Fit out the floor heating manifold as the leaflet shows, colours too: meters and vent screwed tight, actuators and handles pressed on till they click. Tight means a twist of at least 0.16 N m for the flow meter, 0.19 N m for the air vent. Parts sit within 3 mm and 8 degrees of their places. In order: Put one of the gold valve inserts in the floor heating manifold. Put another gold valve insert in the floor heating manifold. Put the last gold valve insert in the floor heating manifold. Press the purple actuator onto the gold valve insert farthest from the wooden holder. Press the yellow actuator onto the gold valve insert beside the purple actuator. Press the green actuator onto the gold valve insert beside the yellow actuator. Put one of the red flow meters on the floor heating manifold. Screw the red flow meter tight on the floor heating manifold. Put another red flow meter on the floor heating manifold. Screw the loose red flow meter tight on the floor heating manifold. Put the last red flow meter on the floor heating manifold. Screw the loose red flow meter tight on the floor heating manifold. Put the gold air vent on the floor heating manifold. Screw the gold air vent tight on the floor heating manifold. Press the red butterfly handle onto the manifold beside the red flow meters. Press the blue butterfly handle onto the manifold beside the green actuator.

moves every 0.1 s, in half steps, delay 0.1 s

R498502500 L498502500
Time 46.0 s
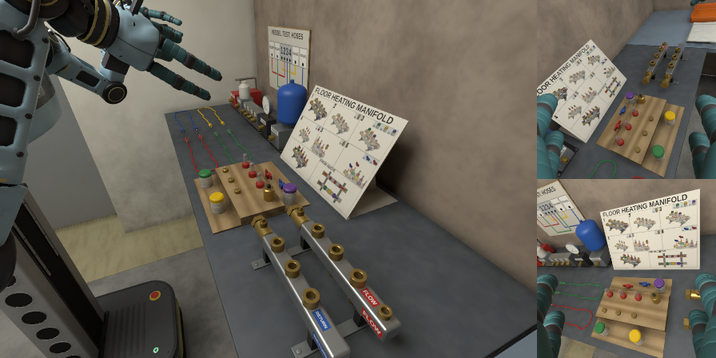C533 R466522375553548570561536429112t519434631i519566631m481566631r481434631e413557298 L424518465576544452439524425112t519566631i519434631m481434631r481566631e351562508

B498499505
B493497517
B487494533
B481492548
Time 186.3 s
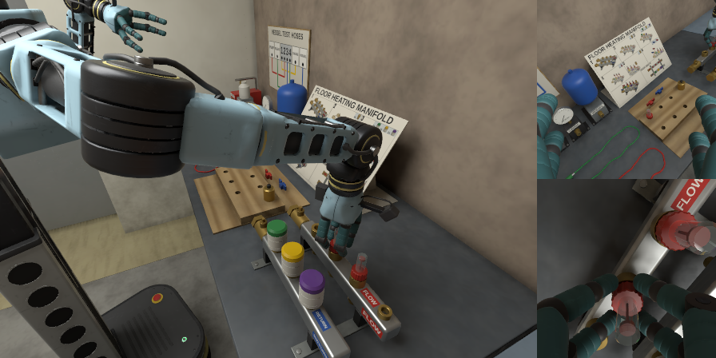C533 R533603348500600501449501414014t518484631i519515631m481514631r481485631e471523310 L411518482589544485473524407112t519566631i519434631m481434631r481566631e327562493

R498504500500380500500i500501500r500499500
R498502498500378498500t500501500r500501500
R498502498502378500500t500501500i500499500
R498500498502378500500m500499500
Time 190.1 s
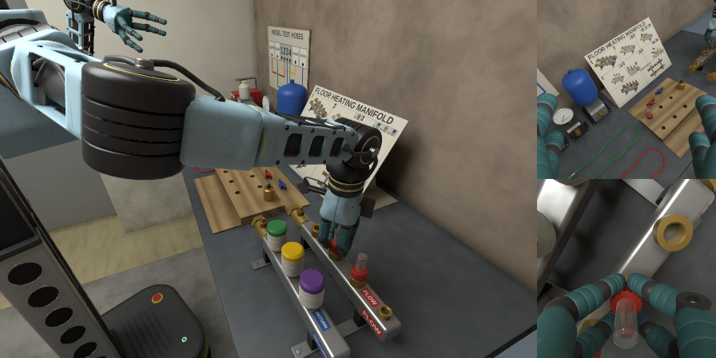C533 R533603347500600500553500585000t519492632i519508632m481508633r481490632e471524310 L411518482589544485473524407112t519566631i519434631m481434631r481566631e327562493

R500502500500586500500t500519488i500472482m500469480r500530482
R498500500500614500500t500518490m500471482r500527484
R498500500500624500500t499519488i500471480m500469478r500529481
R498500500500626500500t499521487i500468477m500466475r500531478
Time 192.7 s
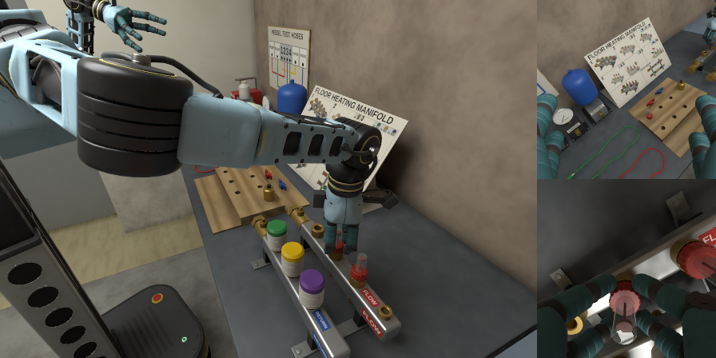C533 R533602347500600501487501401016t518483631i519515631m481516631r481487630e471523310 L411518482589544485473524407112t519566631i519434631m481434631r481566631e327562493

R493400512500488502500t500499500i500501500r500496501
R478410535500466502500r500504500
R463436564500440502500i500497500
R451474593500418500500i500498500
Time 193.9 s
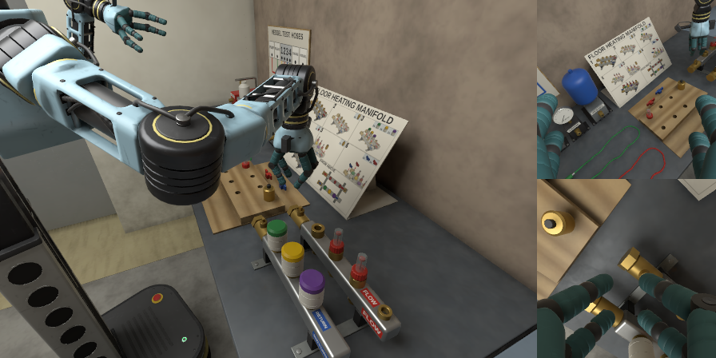C533 R512590390500600500593500463021t518481631i519518631m481518631r481482632e475539321 L411518482589544485473524407112t519566631i519434631m481434631r481566631e327562493

R440524617502396500500
R440524615502396500500
R440524615502398500500
R440522615502398500500e507520594
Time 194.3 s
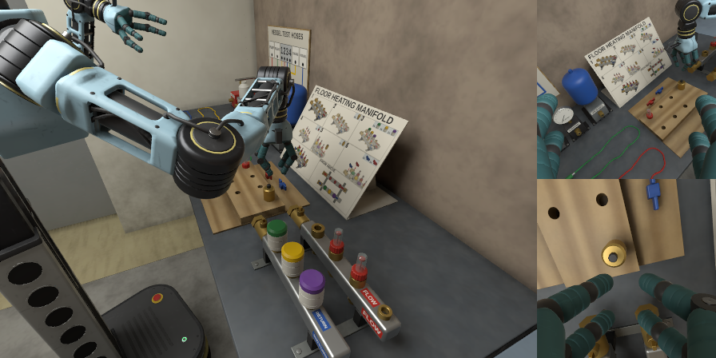C533 R502594411500600500597500525021t518481631i519518631m481518631r481482632e478549337 L411518482589544485473524407112t519566631i519434631m481434631r481566631e327562493

R440522615502396500500
R442522615502396500500
R440524613502396500500
R440524613502396500500
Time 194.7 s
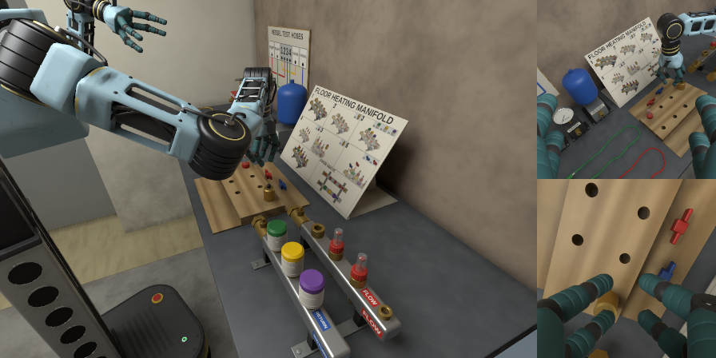C533 R492598431499600499564501577021t518481631i519518631m481518631r481482632e478552355 L411518482589544485473524407112t519566631i519434631m481434631r481566631e327562493

R440524613502398500500
R442524611504400500500
R445522605504404500500
R455518587504420500500
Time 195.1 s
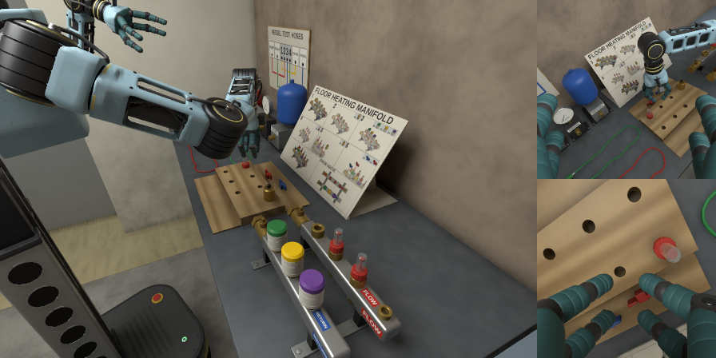C533 R482602451499600499507501600021t518481631i519518631m481518631r481482632e475552373 L411518482589544485473524407112t519566631i519434631m481434631r481566631e327562493

R465514566502440498500
R480508537502464498500
R491504517
hold
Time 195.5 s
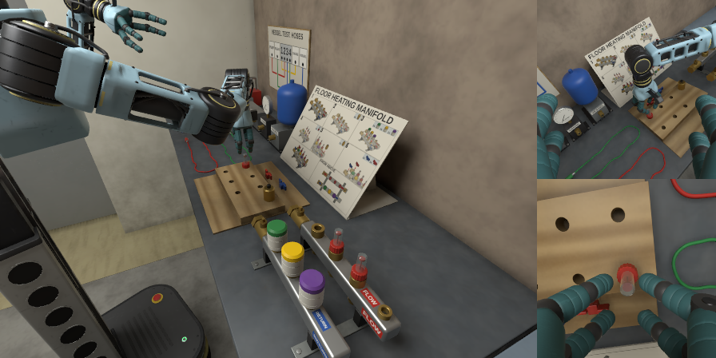C533 R477604462500600500473500596021t518481631i519518631m481518631r481482632e471550386 L411518482589544485473524407112t519566631i519434631m481434631r481566631e327562493

hold
hold
hold
R500522496
R502544496500502502500
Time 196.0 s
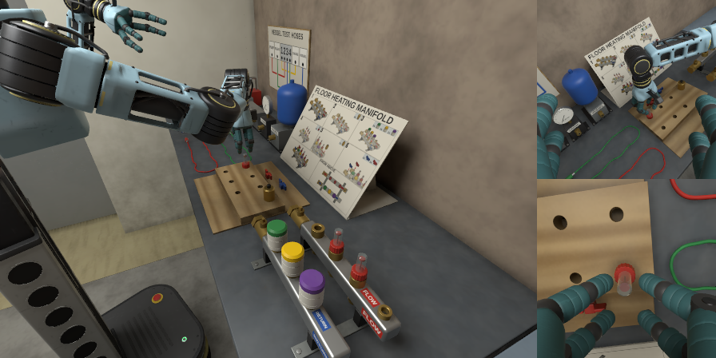C533 R477604463500600500472500596021t518481631i519518631m481518631r481482632e471550386 L411518482589544485473524407112t519566631i519434631m481434631r481566631e327562493

R502560496
R500564498
R498562496
R498554498
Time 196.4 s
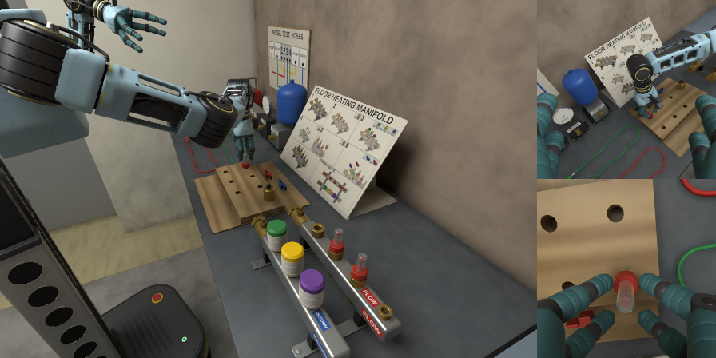C533 R477613462499600500473500596021t518481631i519518631m481518631r481482632e469552387 L411518482589544485473524407112t519566631i519434631m481434631r481566631e327562493

R498536498
R500520498
hold
hold
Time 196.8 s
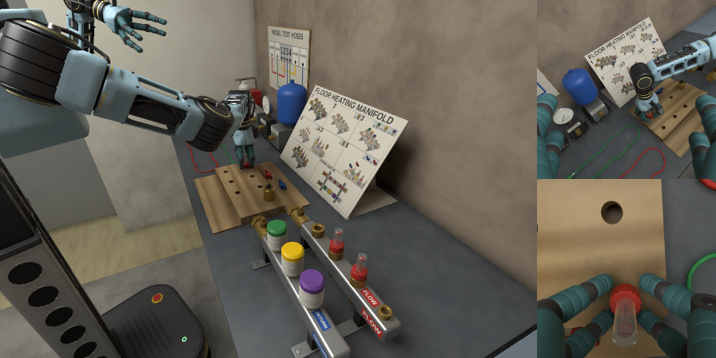C533 R477620462499600500473500596021t518481631i519518631m481518631r481482632e467555387 L411518482589544485473524407112t519566631i519434631m481434631r481566631e327562493

R500500498
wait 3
R500500498
hold
hold
R500502498t500505500i500495500m500495500r500506500
hold
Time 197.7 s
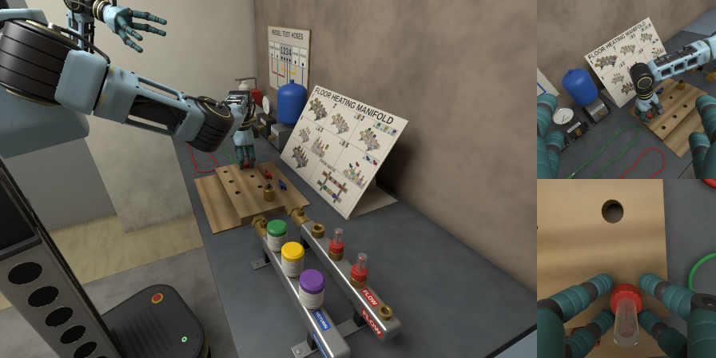C533 R477620462499600500473500596020t518482631i519518631m481518631r481482632e467555387 L411518482589544485473524407112t519566631i519434631m481434631r481566631e327562493

Rt500505500i500495500m500495500r500506500
Rt500505500i500495500m500495500r500506500
Rt500505500i500495500m500495500r500506500
Rt500505500i500495500m500495500r500506500
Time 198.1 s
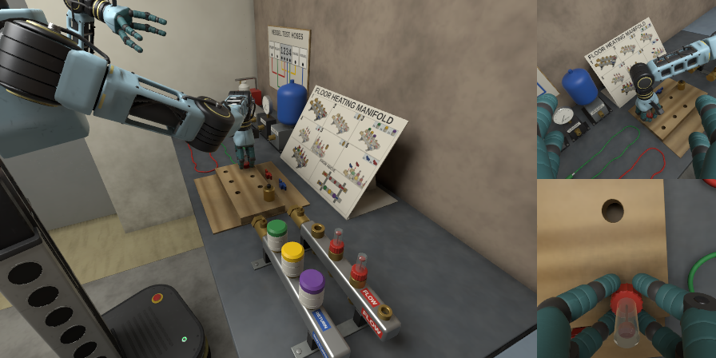C533 R477620462499600500473500596007t518488631i519512631m481512631r481489632e467555387 L411518482589544485473524407112t519566631i519434631m481434631r481566631e327562493

Rt500505500i500495500m500495500r500506500
R500498498t500500499i500494500m500500499r500505499
R500482498t500505498i500492497m500492497r500509496
R500460498t500516492i500478488m500477488r500523487
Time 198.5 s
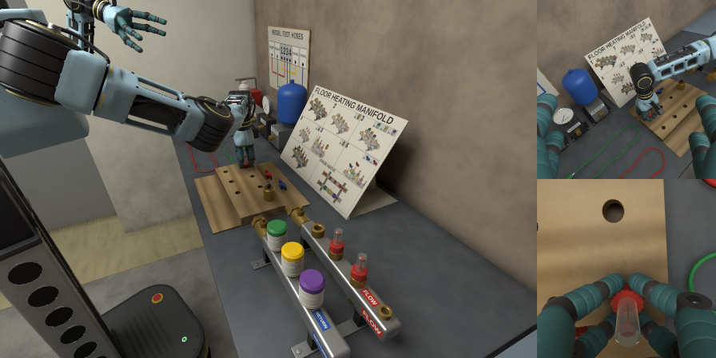C533 R477620462499600500473500596002t518491631i519508632m481510632r481493632e467555387 L411518482589544485473524407112t519566631i519434631m481434631r481566631e327562493

R500438498t500524487i500468477m500466478r500533476e522476493
R502428492500496500500t500524485i500465473m500465474r500536472
R514436467500484500500i500466474
R529448438500468500500r500535473
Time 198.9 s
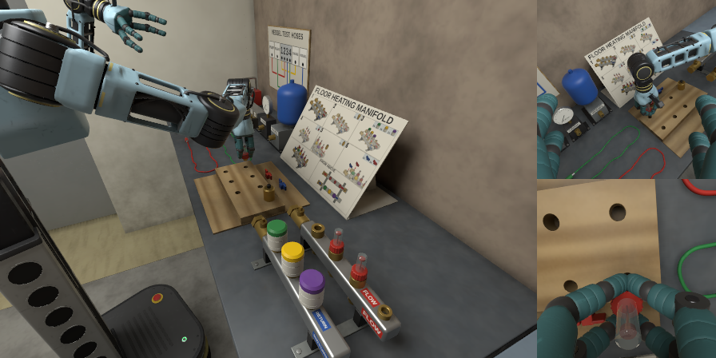C533 R477609461500600501472499596000t519496629i519506630m481506630r481495631e470552386 L411518482589543485473524407112t519566631i519434631m481434631r481566631e327562493

R543466410500454500500
R552480393500446500500
R556488385498442500500
R556492381498440500500
